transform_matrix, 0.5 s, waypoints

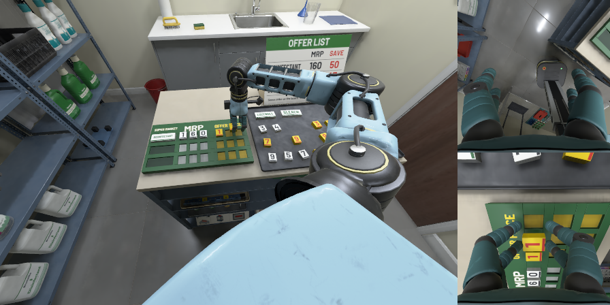R 449 -381 67, -1 -1 -100, -84 55 0, 35, tips 19 -26 131, 19 25 131, -19 27 132, -19 -26 131. L 473 272 277, 0 0 -100, 0 -100 0, 112, tips 19 66 131, 19 -66 131, -19 -66 131, -19 66 131. Base. Head -40 54. Camera 110 -47 529, 44 -37 -81, -64 -77 0
right matrix: -0.547 -0.837 -0.005 0.449 -0.837 0.547 -0.007 -0.381 0.009 0.001 -1.000 0.067; gripper: 0.035; thumb: 0.019 -0.026 0.131; index: 0.019 0.025 0.131; middle: -0.019 0.027 0.132; ring: -0.019 -0.026 0.131
left matrix: 1.000 0.000 -0.002 0.473 0.000 -1.000 0.000 0.272 -0.002 0.000 -1.000 0.277; gripper: 0.112; thumb: 0.019 0.066 0.131; index: 0.019 -0.066 0.131; middle: -0.019 -0.066 0.131; ring: -0.019 0.066 0.131
base: 0.000 0.000 0.000
head: -0.698 0.948

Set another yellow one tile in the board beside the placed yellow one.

right matrix: -0.547 -0.837 0.001 0.459 -0.837 0.547 -0.001 -0.364 0.000 -0.001 -1.000 0.055; thumb: 0.019 -0.025 0.131; middle: -0.019 0.021 0.130; ring: -0.019 -0.021 0.129
left matrix: 1.000 0.000 -0.001 0.472 0.000 -1.000 0.000 0.272 -0.001 0.000 -1.000 0.277
